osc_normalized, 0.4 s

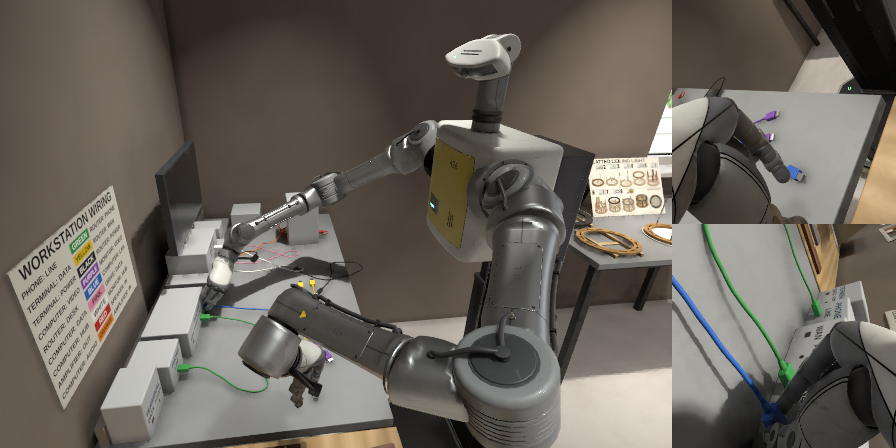R 766 -197 37, 54 4 -84, -1 100 4, 3, tips 17 38 133, 17 66 135, 7 49 68, -11 46 60. L 485 269 143, 8 -5 -100, 57 82 0, 19, tips 15 -26 134, 16 -75 135, 7 -47 80, -11 -43 71. Base. Camera 506 829 776, -12 -90 -42, -99 13 1

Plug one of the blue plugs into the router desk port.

[-0.050, 0.000, -0.002, 0.000, 0.000, 0.000, 1.00, -0.006, 0.003, -0.001, 0.000, 0.000, 0.000, 0.000, 0.000, 0.000, 0.000, 0.000, 0.000, 0.003, 0.000, -0.001, 0.000, 0.000, 0.000, 0.64, 0.000, 0.000, 0.000, 0.000, 0.000, 0.000, 0.000, 0.000, 0.000, 0.000, 0.000, 0.000, 0.000, 0.000, 0.000]
